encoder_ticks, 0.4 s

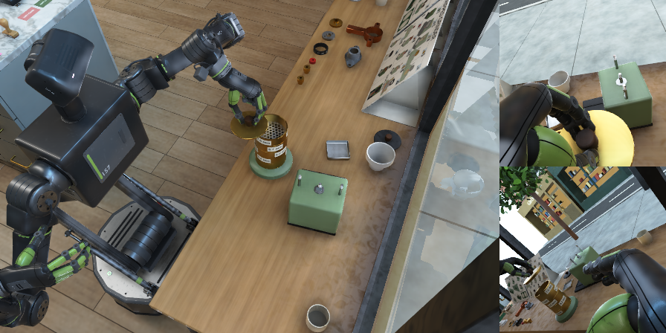R joints 8 40 66 131 -52 93 -109, 228 -285 290, -6 99 -13, 100 7 7, 96, tips 15 -12 123, 21 106 124, 4 106 125, -13 107 122, -28 104 102. L joints 112 53 -67 118 80 -103 91, 438 195 292, 18 -27 -95, -91 -42 -5, 15, tips 16 -33 123, 24 -63 125, 6 -62 124, -10 -43 56, -22 -42 51. Torso joints 281. Base. Camera 798 -412 1085, -30 49 -82, 89 46 -5
2135,2504,2800,3540,1458,3105,804,96,15,-12,123,21,106,124,4,106,125,-13,107,122,-28,104,102,3321,2650,1289,3393,2960,876,3085,15,16,-33,123,24,-63,125,6,-62,124,-10,-43,56,-22,-42,51,281,0,0,2048

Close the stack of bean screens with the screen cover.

2135,2504,2800,3540,1458,3105,804,96,15,-12,123,21,106,124,4,106,125,-13,107,122,-28,104,102,3256,2825,1307,3423,2937,932,2984,0,19,-59,112,21,-47,119,6,-51,119,-10,-43,56,-21,-41,51,281,0,0,2048
